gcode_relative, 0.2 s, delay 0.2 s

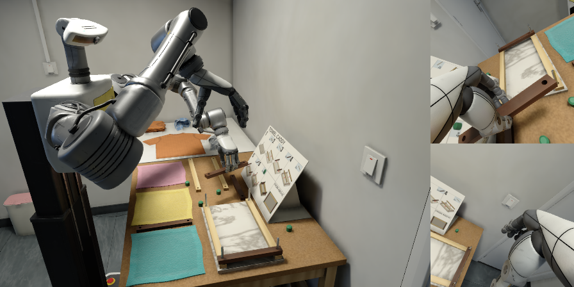R 499 -259 515, 0 0 -100, 100 0 0, 104, tips 9 -10 133, 25 112 135, 7 113 135, -11 113 131. L 548 165 153, -1 0 -100, -47 88 0, 20, tips 16 -33 134, 25 -69 135, 7 -69 135, -11 -69 131. Base. Camera 465 -1010 771, 3 92 -39, 100 -4 -2

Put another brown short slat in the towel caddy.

T1 G91 G1 X0.0 Y-0.4 Z-0.1
T2 G91 G1 X-0.3 Y-25.0 Z-0.5 A0.0 B-0.5 C-6.2 S4.4
T2 M100 (middle) 0.0 1.0 0.0
